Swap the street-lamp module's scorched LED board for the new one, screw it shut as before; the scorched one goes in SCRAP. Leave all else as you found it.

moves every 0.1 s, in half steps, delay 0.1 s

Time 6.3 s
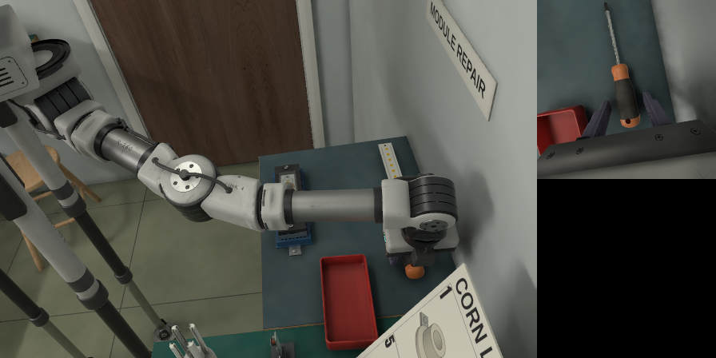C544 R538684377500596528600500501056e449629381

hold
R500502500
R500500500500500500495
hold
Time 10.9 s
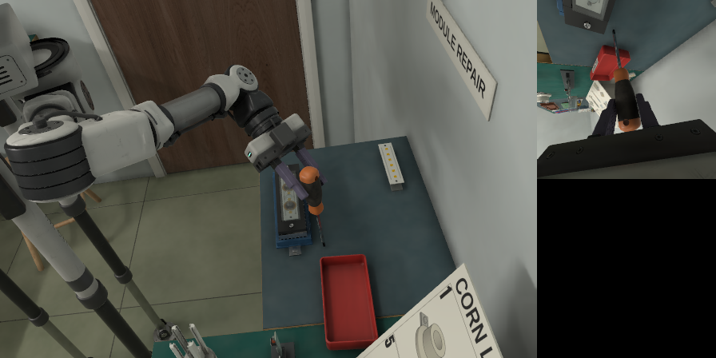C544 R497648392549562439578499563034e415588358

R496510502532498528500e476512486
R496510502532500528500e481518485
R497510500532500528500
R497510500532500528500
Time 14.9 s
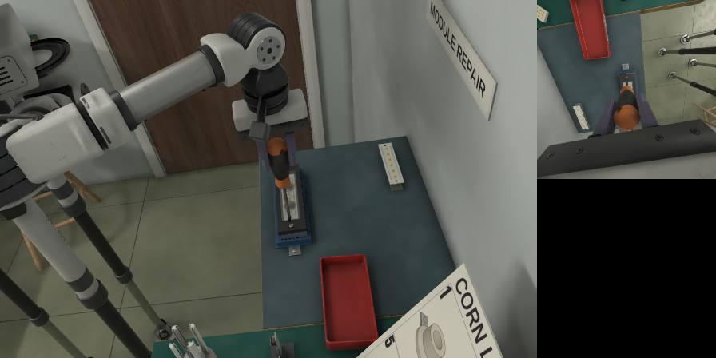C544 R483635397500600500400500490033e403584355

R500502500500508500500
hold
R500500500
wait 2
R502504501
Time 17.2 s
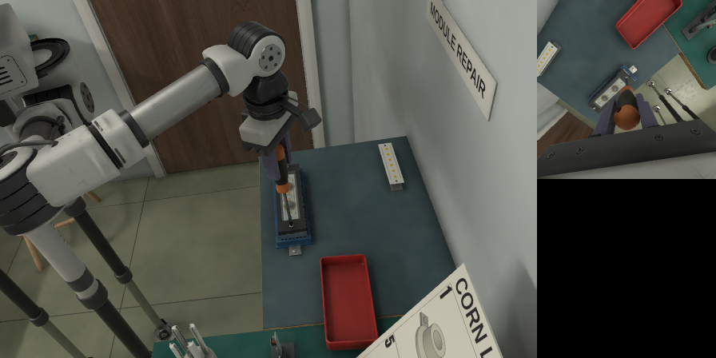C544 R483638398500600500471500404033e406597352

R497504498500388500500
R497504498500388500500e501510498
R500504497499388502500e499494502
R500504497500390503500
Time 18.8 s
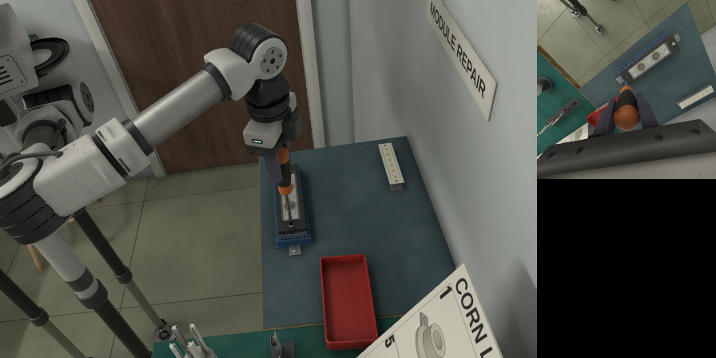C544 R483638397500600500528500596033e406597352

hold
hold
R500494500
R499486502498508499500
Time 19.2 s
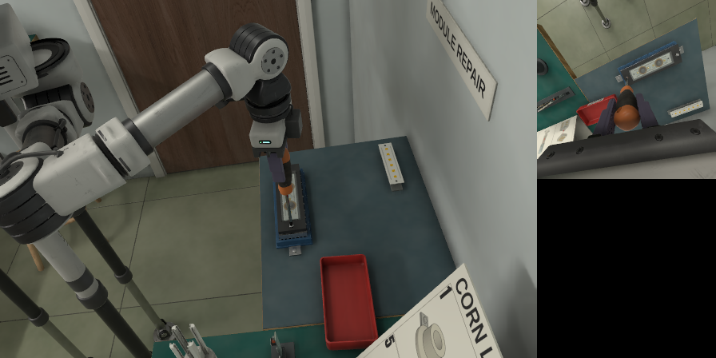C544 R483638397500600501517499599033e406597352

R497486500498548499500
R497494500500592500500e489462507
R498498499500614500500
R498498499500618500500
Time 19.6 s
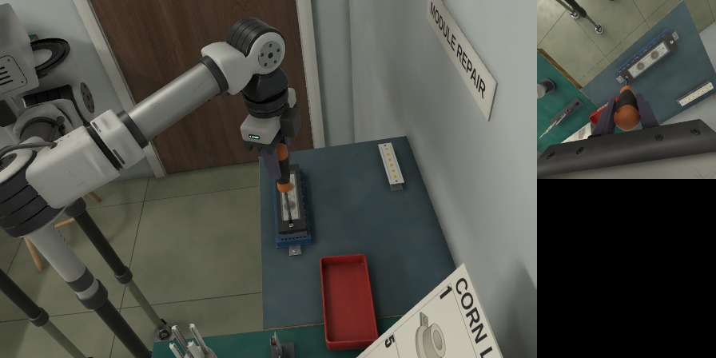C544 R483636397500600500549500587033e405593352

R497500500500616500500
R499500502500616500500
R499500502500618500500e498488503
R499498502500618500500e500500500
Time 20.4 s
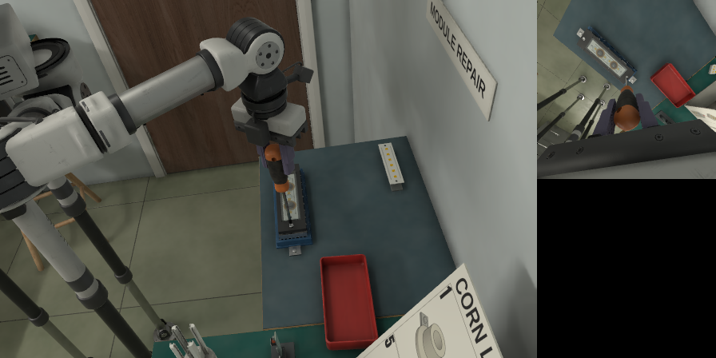C544 R482636397500600500571500429033e402584354

R502502501500618500500e504508498
R502498501499618502500
R502500501500618500500e504504501
R502498501500618500500e502500501
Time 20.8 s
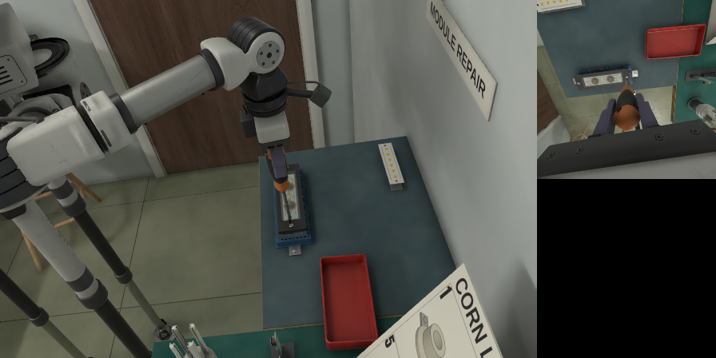C544 R483636398500600500492500400033e403584355

R502500501500616500500e504508498
R501500498499616502500e500498500
R501500498499618502500e504506498
R501498498500618500500e502500501
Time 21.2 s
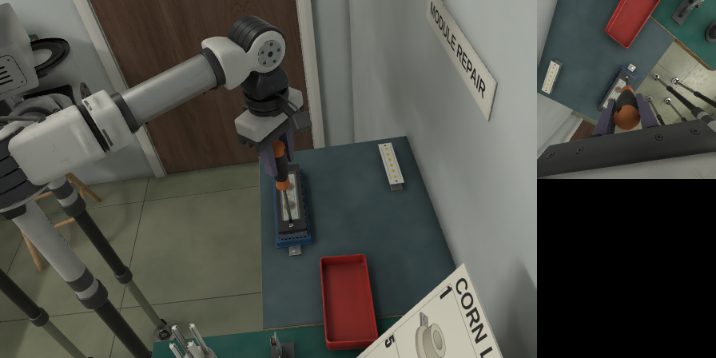C544 R483636398500600500426500433033e403584355

R503500500500618500500e500500500
R501500498500610500500e500500500
R501500498500570500500
hold
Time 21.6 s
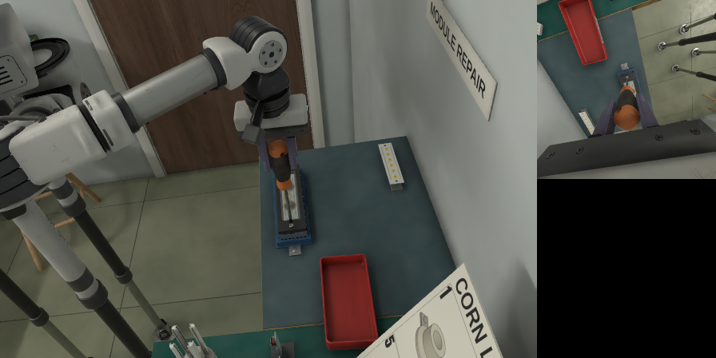C544 R484636397500600500401500511033e403585355

hold
hold
R499510502
R499518502500492500500
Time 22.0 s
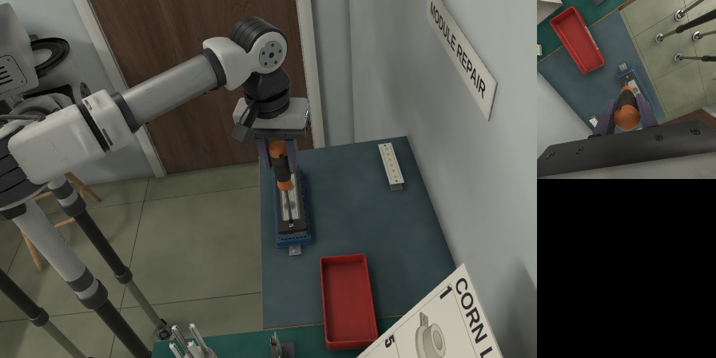C544 R484636397500600500402500522033e403585355

R499514502500452500500
R499504502500410500500e507536491
R499504502500388500500
R499504502502382501500
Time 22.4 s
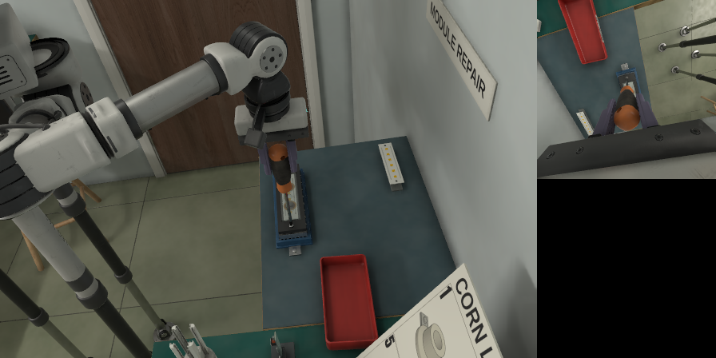C544 R483638398500600500402500479033e405591353

R498504499502380501500
R497504500500380500500
R497504500500382500500e500508497
R498504499500382500500
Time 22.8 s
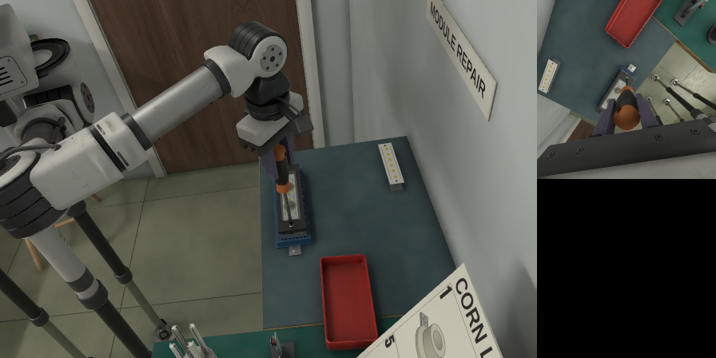C544 R483638398500600500453500412033e406595352

R498504499502382501500e500510497
R498504499502382501500e497496500
R498504499500380500500
R498504499500380500500e498502499
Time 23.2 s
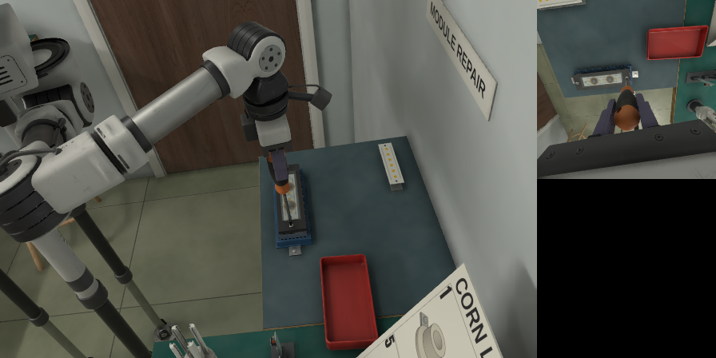C544 R483638397500600500537500407033e405596352

R500504497502382501500e497496500
R500504497502382501500
R500504497500382500500e498502499
R501504498500380500500e500498500
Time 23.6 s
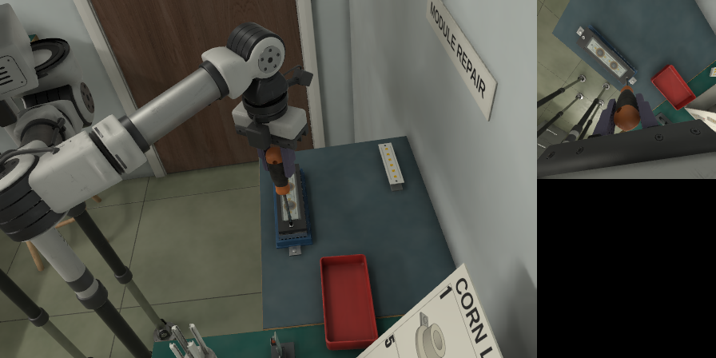C544 R482638397500600500591500458033e405597352

R501504498502380501500e501506498
R501504498500382500500e497496500
R501504498500382500500
R501504498500382500500e503508500
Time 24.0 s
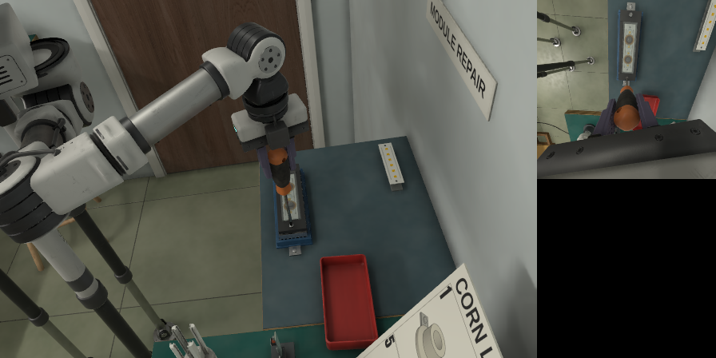C544 R483638397500600500586500551033e405596352

R503504500502382501500e502496501
R503502500502390501500
R500494500500428500500
R500486500500480500500
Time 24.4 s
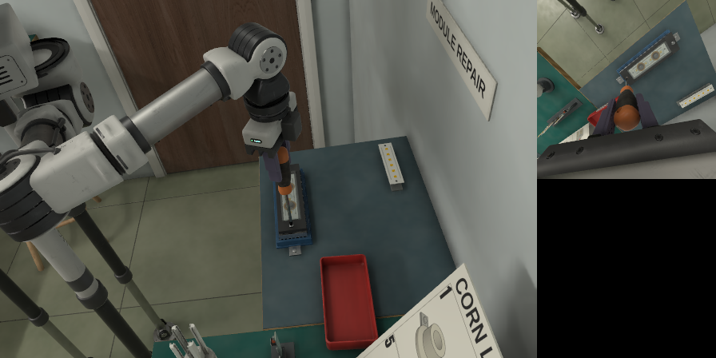C544 R483638397500600500530500596033e406596352

R500486500500542500500e495478503
R498492499500590500500e489462507
R498498499499614502500
R497500500500618500500
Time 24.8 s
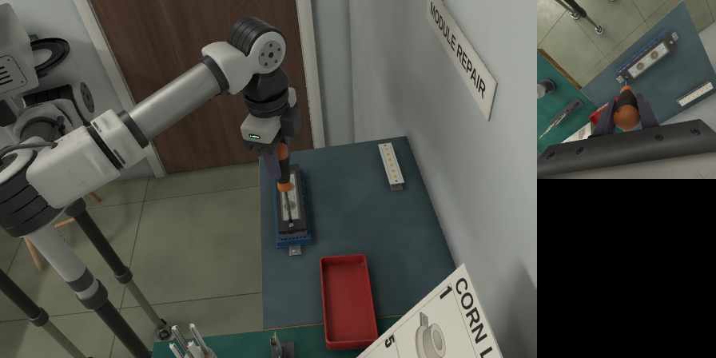C544 R483636397500600500558500581033e404591353

R499500502500616500500e492480504
R497498500500616500500
R499498502500618500500
R499500502500618500500e498488503
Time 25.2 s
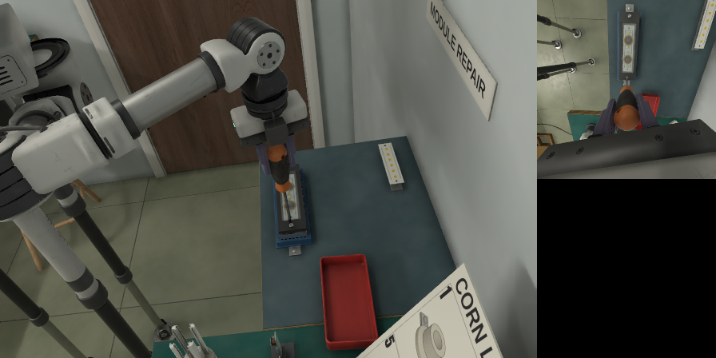C544 R483636397500600500598500519033e403587354

R500500503500616500500e502498501
R500500503500616500500e501506498
R500500503499618502500e500494503
R502500501499618502500e502498501
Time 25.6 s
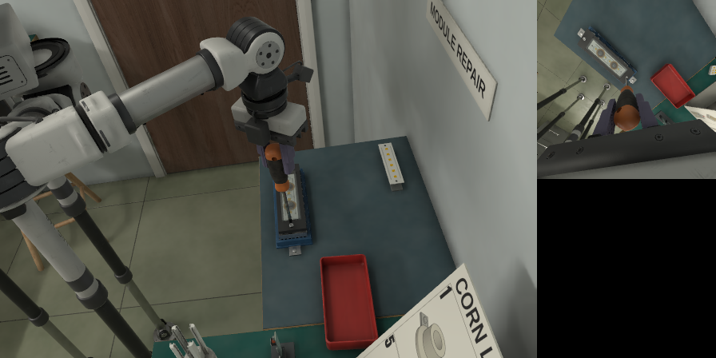C544 R482636397500600500571500430033e402585354

R502498501500618500500e502498501
R502500501500618500500e501504498
R500500500499618502500e503502500
R502500501499616502500e500494503
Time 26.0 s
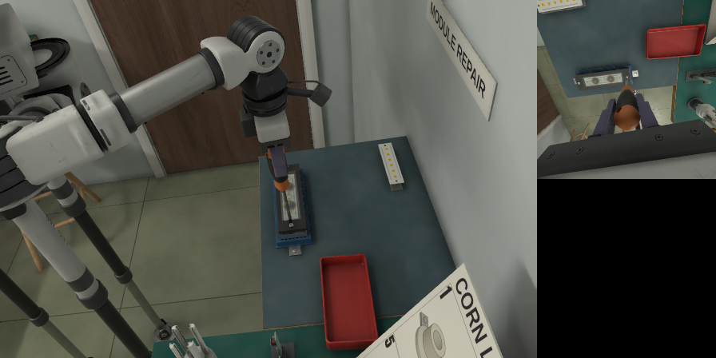C544 R483636398500600500492500400033e403585354

R503498500500616500500e502498501
R501498498500618500500e497496500
R501500498499618502500e500494503
R501500498499618502500e503504500
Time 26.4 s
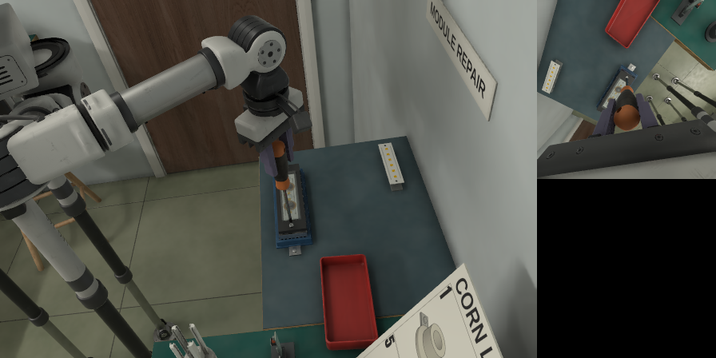C544 R483636398500600500419500441033e403584355

R501500498499618502500e501502498
R501500498500610500500e502508497
R500500500500568500500
R500500500500526500500
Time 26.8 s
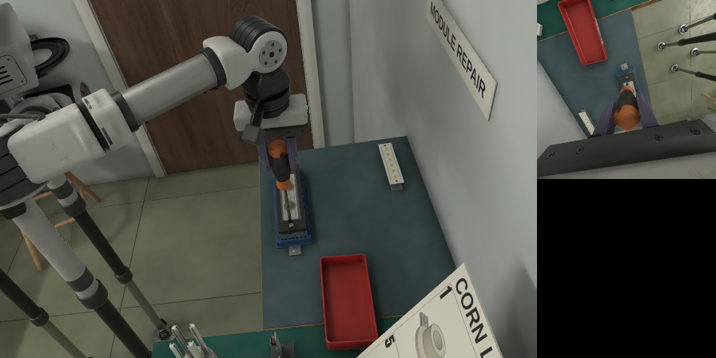C544 R483636397500600500402500518033e403585354

hold
hold
R500510500
R500518500500492500500e504518495
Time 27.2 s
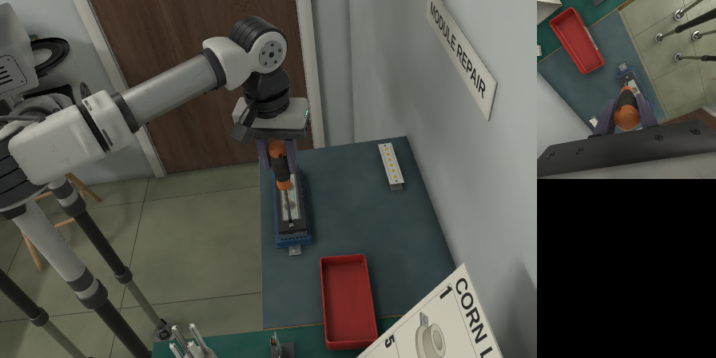C544 R483636397500600500403500523033e403585354

R500514503500452500500
R500504503500408500500
R499504502500386500500
R499504502501382498500
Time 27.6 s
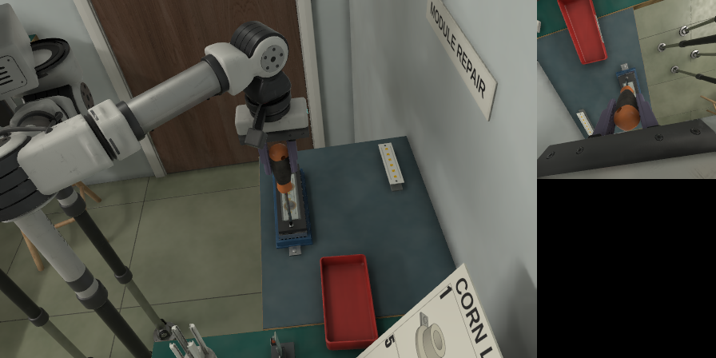C544 R483638398500600500402500479033e405591353

R497504500501382498500
R499504502500380500500
R500504500502380501500e501508498
R498504499502382501500
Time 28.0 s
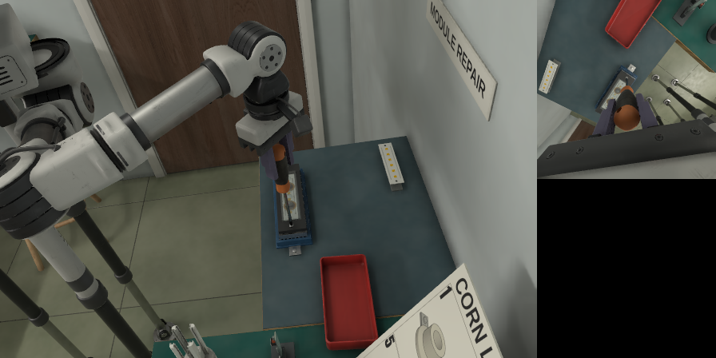C544 R483638398500600499453500412033e406595352

R497504500503382500500e494498498
R497504500500380500500e496496499
R498504499500380500500
R498504499502382501500e498502499
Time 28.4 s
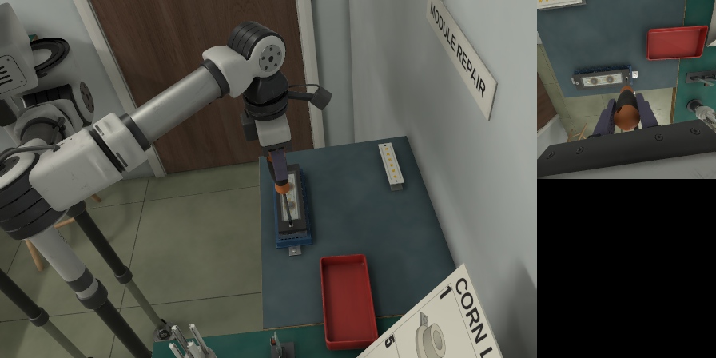C544 R483638398500600500526500404033e405595352

R500504497502382501500
R500504497502380501500e498504499
R500504497500380500500e499496502
R500504497500382500500
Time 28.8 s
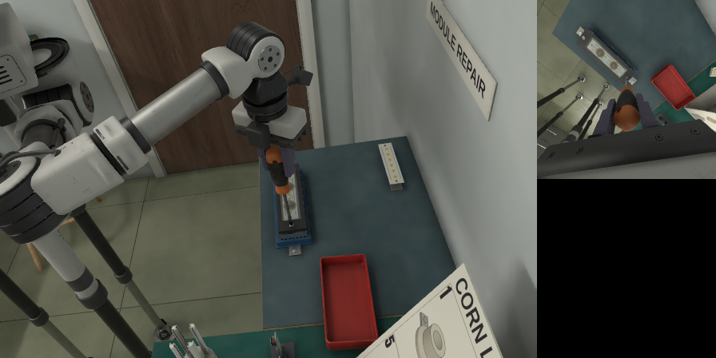C544 R483638397500600500591500458033e405596352

R501504498500382500500e500500500
R501504498500380500500e499492502
R501504498500380500500
R501504498500382500500e502498501
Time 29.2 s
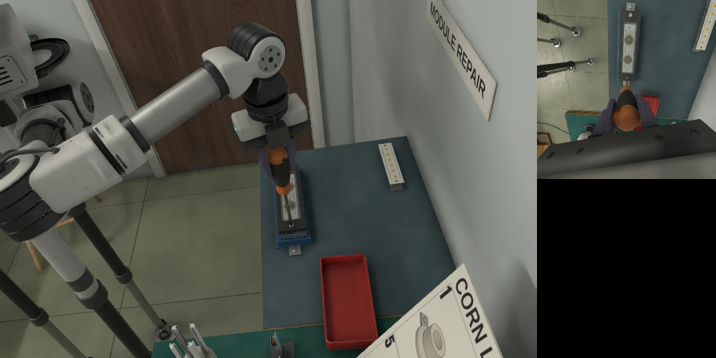C544 R483638397500600500586500552033e405597352

R503504500500382500500e502496501
R503502500500390500500
R503494500500428500500
R501486498500480500500
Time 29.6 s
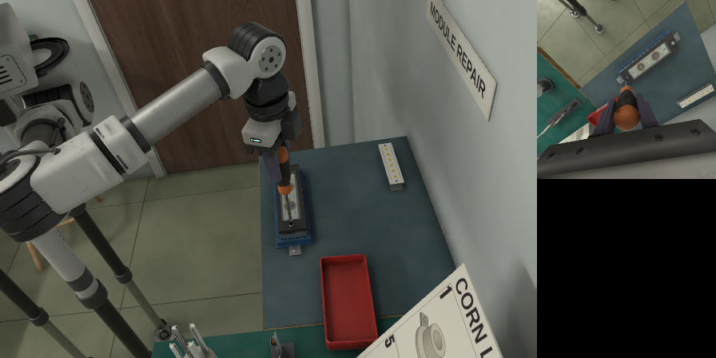C544 R483638397500600500529500596033e406597352

R498486499500544500500
R497492500500592500500
R497498500500612500500e487460507
R498500499500616500500
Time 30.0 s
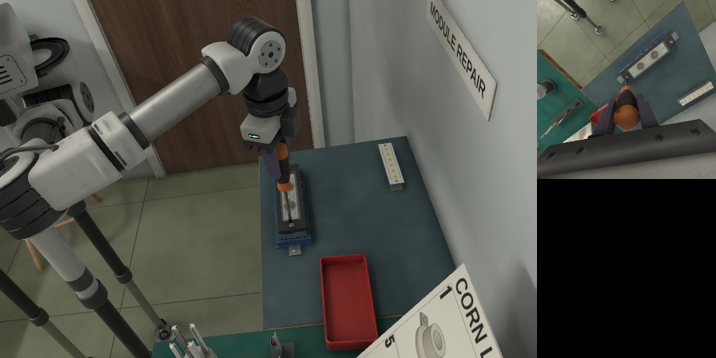C544 R483636397500600500559500581033e404592352

R497498500500618500500e493478505
R499500502500618500500
R499500502500616500500
R499500502500616500500
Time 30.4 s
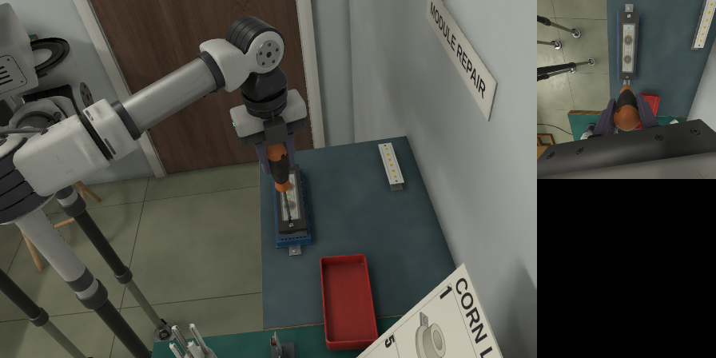C544 R483636397500600500600500508033e403586354

R499500502500618500500e499490504
R500498503500618500500e502500501
R502500501500616500500e503504500
R502498501499616502500e503500500
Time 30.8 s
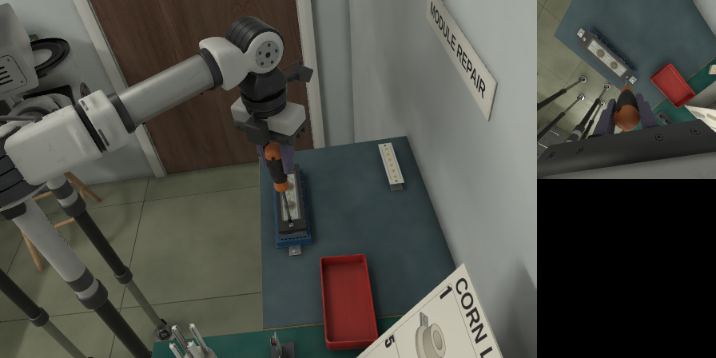C544 R482636397500600500578500437033e402584354

R502500501500618500500e504506498
R502500501500618500500e502500501
R502500501500618500500e503504500
R502498501499618502500
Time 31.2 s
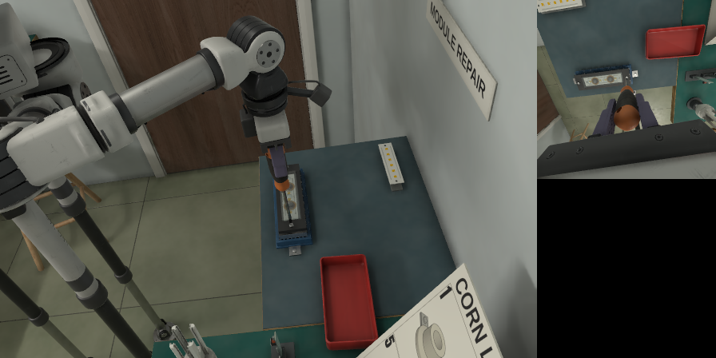C544 R483636398500600500492500400033e403585354

R502500501499616502500e503500500
R501500498500616500500e500500500
R501500498500618500500e499496502
R501498498499618502500e503504500
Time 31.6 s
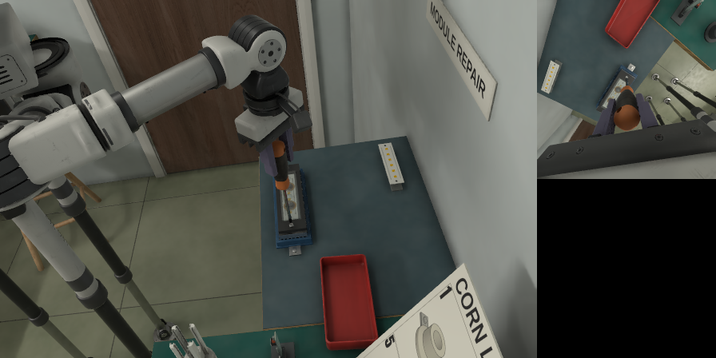C544 R483636398500600500419500441033e403584355

R501500498499618502500e503504500
R501500498500610500500e502510497
R500500500500570500500e501512496
R500500500500526500500
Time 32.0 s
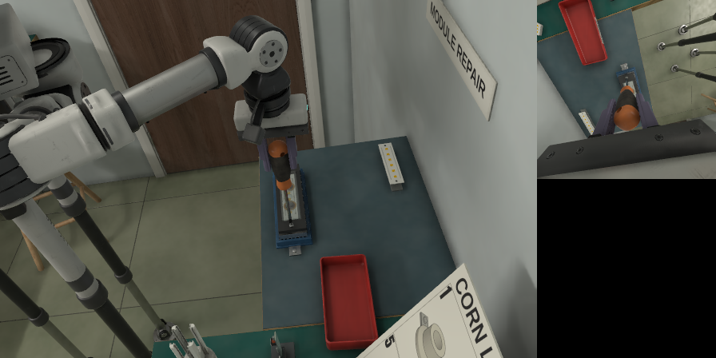C544 R483636397500600500402500518033e404586354

hold
hold
R500508500
R500518500500492500500
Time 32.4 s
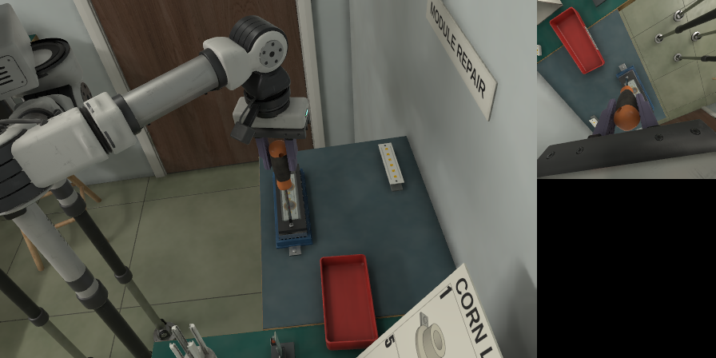C544 R483636397500600500403500522033e404586354

R499514502500452500500
R499506502500408500500
R499504502500386500500e509542489
R499504502503382500500
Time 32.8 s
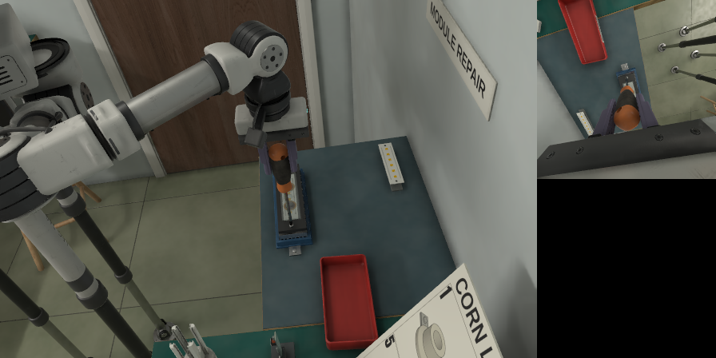C544 R483638398500600500402500478033e405592353

R499504502503382500500
R499504502500382500500e502516497
R499504502500382500500e498502499
R498504499502380501500
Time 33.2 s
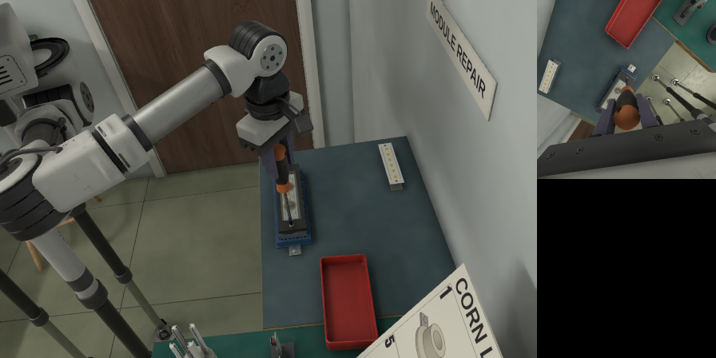C544 R483638398500600499453500412033e406595352

R498504499502380501500e496498499
R498504499502382501500
R498504499500382500500e496498499
R498504499500380500500e493492499
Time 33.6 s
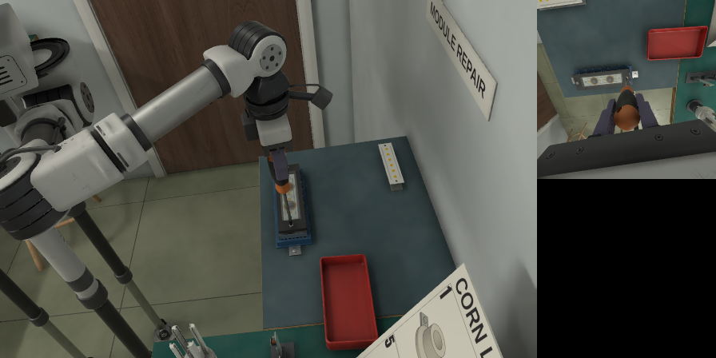C544 R483638397500600500526500404033e406596352

R498504499500380500500
R498504499500382500500e498504499
R500504497502382501500e500500500
R500504497502382501500
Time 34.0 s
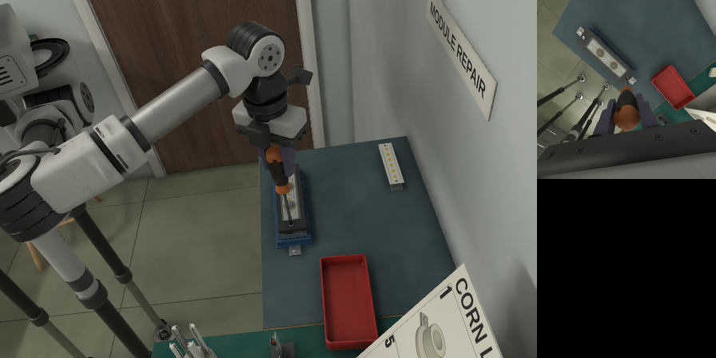C544 R483638397500600500591499458033e405596352

R501504498500380500500e497494500
R501504498500380500500
R501504498500382500500e501508498
R501504498500382500500e502498501
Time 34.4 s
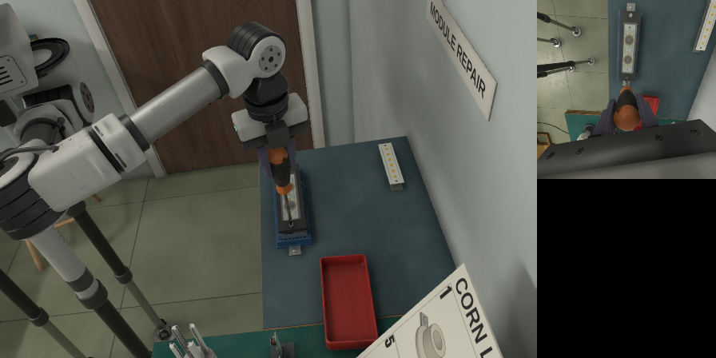C544 R483638397500600500586500551033e406597352

R501504498500382500500
R501502498500390500500e504514498
R502494501500428500500e502498501
R500486500500480500500e495470506
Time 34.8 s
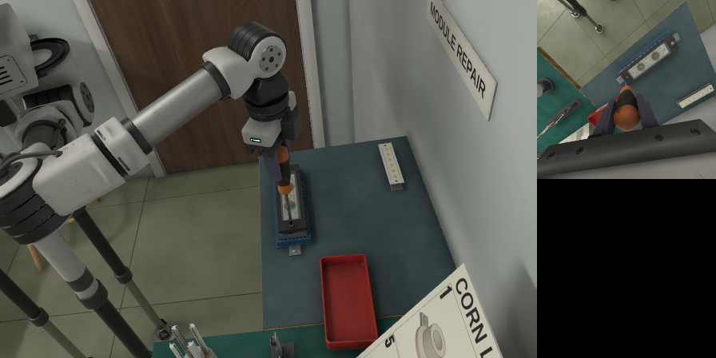C544 R483638397500600500529500596033e406597352

R498486499500544500500e485448509
R498492499500592500500
R498498499500612500500e492472507
R499500502500616500500
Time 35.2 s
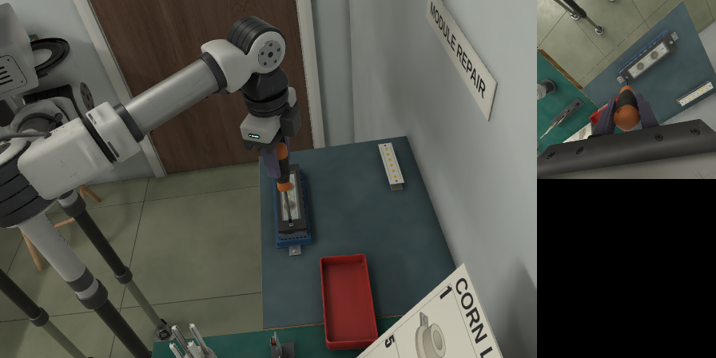C544 R483636397500600500559500581033e403588353

R499500502500618500500
R499498502499618502500e496482505
R499498502500616500500e499494502
R499500502500616500500e501506498
